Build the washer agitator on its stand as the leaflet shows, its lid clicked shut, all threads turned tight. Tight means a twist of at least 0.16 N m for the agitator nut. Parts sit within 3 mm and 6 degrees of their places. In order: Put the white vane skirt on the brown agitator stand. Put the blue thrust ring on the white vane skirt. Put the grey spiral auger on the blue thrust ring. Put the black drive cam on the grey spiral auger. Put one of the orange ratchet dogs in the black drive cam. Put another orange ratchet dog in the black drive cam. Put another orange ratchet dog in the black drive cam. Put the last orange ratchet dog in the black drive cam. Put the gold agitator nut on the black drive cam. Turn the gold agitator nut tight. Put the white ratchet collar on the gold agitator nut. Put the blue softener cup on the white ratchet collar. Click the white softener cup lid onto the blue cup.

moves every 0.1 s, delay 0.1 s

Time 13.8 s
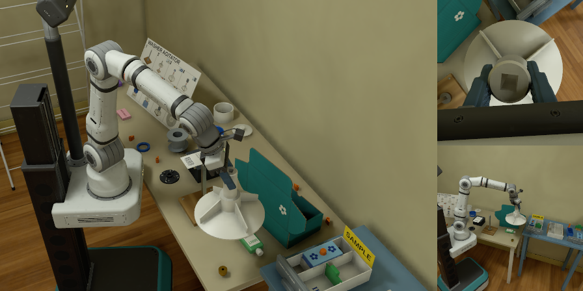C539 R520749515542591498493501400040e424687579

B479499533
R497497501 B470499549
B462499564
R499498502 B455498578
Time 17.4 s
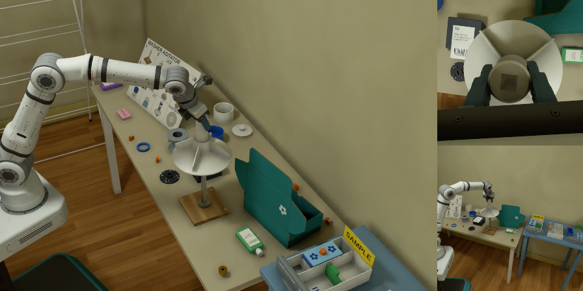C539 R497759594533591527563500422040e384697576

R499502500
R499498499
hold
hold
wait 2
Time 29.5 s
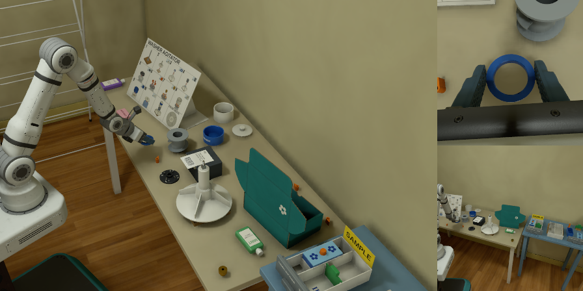C539 R438829667551573546566501425057e377702612

R535467448499513500500
R535467447499514499500
R537467448500514499500
R539468450500513500500
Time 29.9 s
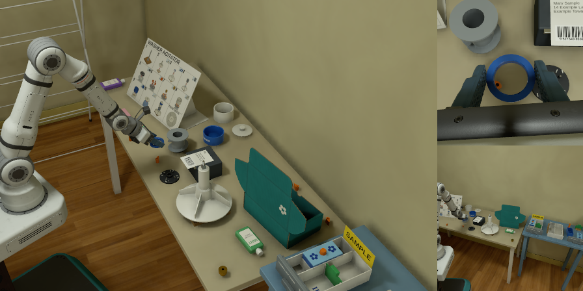C539 R452816646558573535551500414057e373695598

R541468451500513500500
R543469453499513500500
R545470454499513500500
R546470454500512500500
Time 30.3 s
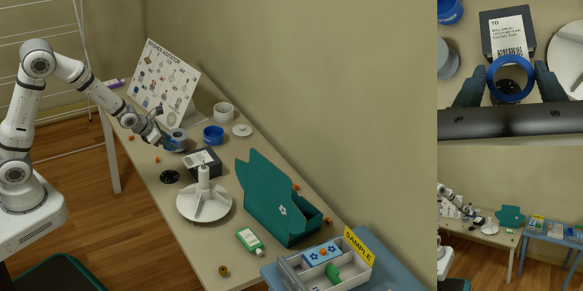C539 R467805629563574526538500407057e371692591

R546471453500511499500
R545472451500511499500
R543474449500511500500
R539477448500511500500
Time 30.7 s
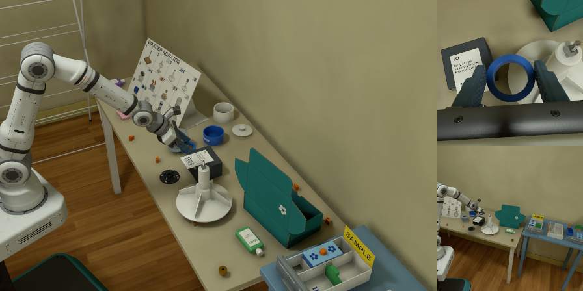C539 R485793610566573516523501403057e373692585

R533483452500510499500
R522503467499507499500
R511523483
R504530495500501500500
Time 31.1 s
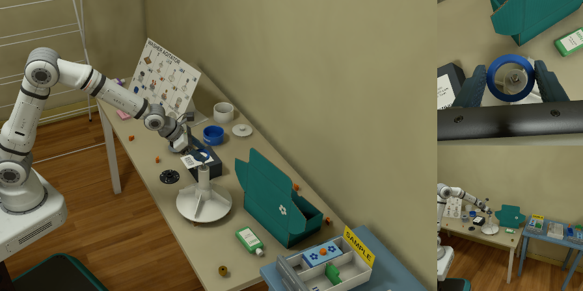C539 R497792593568573507511500401057e380695580

R501524498
R499513500
hold
hold
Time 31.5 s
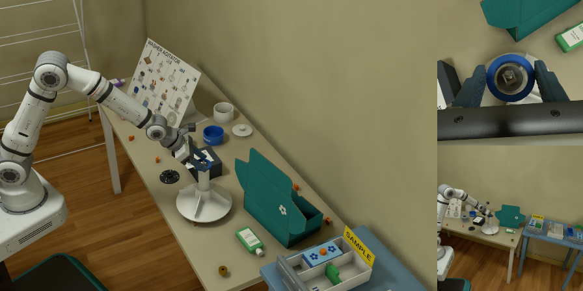C539 R497799593568573508511500401057e384697580

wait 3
R500500500
R501500500
hold
hold
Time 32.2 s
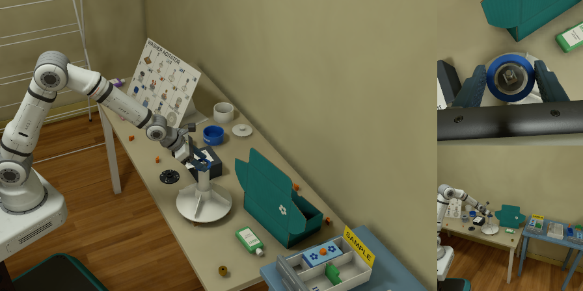C539 R497799593568573508511500401057e384697580

hold
R500501501
R500503501
R501505501
R501506500
R500506500
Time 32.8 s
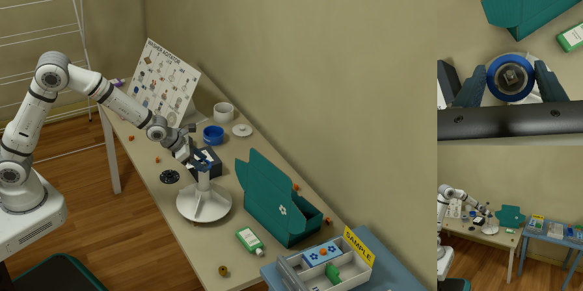C539 R497800593568573508511500401057e385697581

R500506500
R500506500
R500506500
R499505500
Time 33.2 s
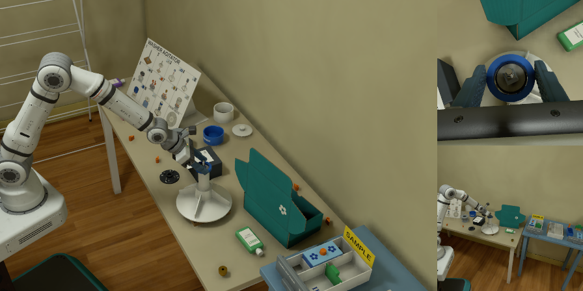C539 R497803593568573508511500401057e386699581

hold
R500501500
hold
hold
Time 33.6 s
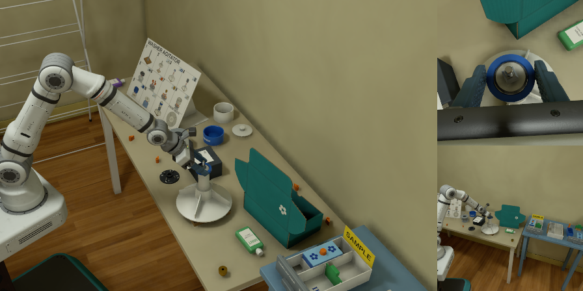C539 R497804593568573508511500401057e387699581

R500512500
R500526500
R500536500
R500535500
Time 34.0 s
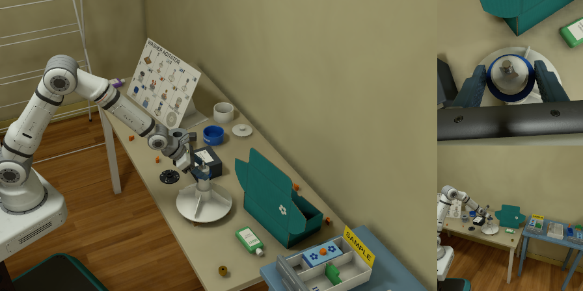C539 R498812593568573508511500401057e392702581

R499528500
R500522500
R500515500
R500510500
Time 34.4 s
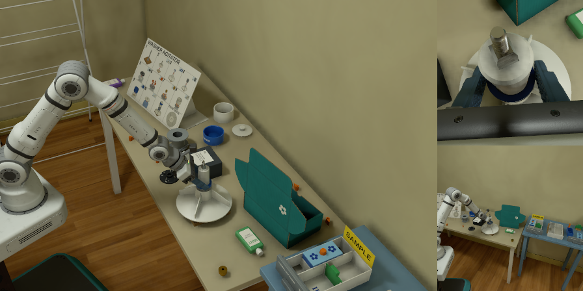C539 R497822593568573508511500401057e398707582

R499505499
hold
R500500500
R500500500
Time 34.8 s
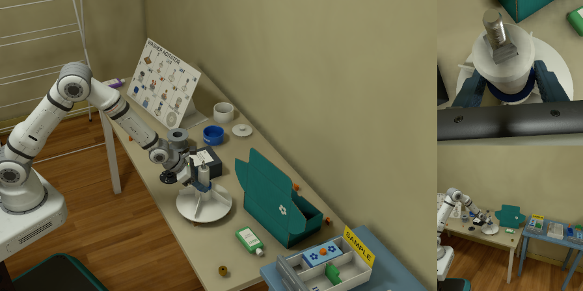C539 R497824593568573508511500401057e399707582

R500500500499500500517
hold
hold
hold
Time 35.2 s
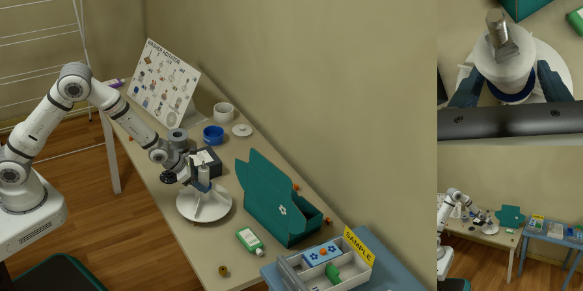C539 R497824593568573507511500401068e399707582

hold
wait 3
R489492498
R476483498
R461472499501499500500
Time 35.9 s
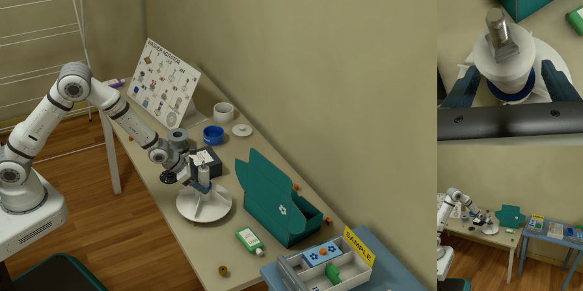C539 R496823593568573507511500401074e397706582

R455471506501498501507
R464482529500494503500
R478498553499489506513
R487510568498486507500
